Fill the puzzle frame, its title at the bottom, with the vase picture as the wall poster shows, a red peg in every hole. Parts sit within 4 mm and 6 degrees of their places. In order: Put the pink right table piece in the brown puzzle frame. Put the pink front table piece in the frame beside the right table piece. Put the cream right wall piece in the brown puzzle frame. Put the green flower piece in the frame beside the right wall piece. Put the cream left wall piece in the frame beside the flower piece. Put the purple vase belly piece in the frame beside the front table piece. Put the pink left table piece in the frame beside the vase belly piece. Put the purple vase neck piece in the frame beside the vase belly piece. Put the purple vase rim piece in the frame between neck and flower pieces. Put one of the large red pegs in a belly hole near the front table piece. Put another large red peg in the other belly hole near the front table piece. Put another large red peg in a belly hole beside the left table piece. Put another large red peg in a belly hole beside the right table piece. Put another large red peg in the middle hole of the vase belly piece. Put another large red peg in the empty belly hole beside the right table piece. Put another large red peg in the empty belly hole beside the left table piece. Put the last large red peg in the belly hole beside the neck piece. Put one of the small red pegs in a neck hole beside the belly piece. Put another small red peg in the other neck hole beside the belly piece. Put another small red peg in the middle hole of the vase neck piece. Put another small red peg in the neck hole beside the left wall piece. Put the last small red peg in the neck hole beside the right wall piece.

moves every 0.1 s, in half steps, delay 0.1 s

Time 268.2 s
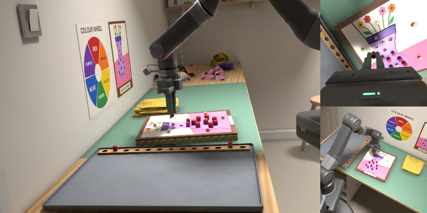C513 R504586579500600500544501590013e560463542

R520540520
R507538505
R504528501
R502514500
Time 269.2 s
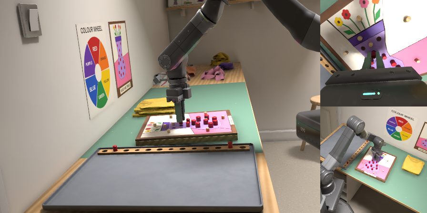C513 R510596586500600499546501589013e558468548

R502508500
R502510500
R502510500
R502508498
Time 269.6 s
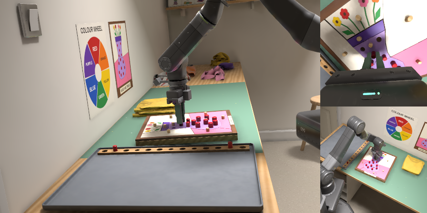C513 R510598586500600499546501589013e557469548

R502506498
hold
hold
R502498500500500500510
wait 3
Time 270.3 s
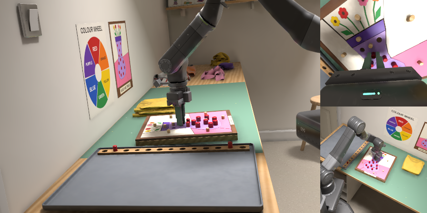C513 R510599586500600499546501589013e556470549

hold
hold
hold
R502492498
R502484498
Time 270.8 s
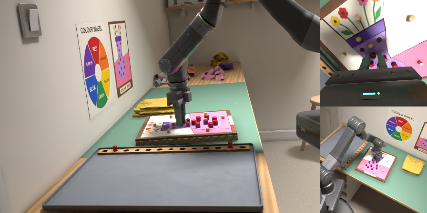C513 R510599586500600499546501589023e556470549

R502472498
R503460495
R515452475
R529450451
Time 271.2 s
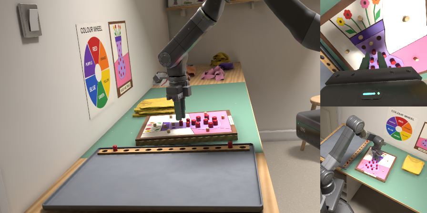C513 R510593585500600499546501589023e559467547

R542468426500502500500
R552488412
R554498404
R554498404
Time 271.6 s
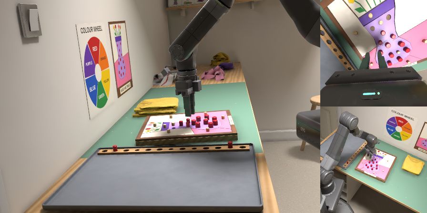C513 R519588569500600500547500588023e566457538

R557498405500502500500
R557498405
R556498403
R555500405
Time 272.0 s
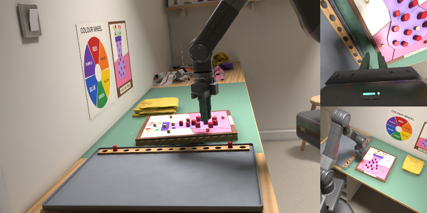C513 R531587549499600500547500588023e573450527

R553508408
R550518413498502498500
R538530433
R524538458
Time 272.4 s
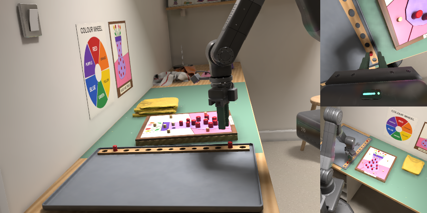C513 R542590530500600500548500588023e577447516

R511538482
R505530495
R502516500
R502506500
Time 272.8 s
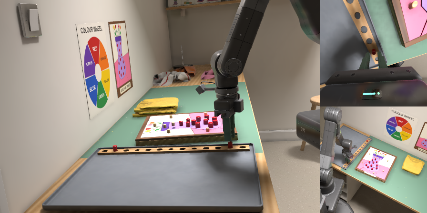C513 R544598526500600499548500588023e571451512

hold
hold
R500512500
R500526500
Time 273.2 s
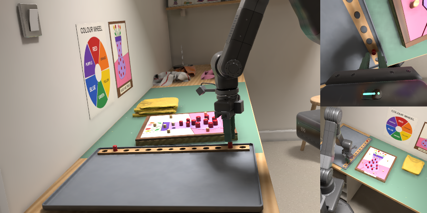C513 R544598526500600499548501588023e570452512

R502526500
R502516500
hold
hold
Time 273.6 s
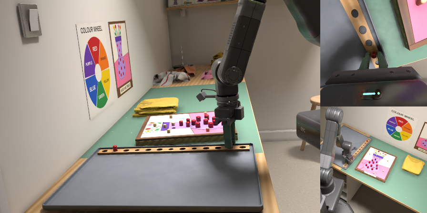C513 R544603526500600499548500588023e565455511

R500500500500500502485
hold
hold
R502498500
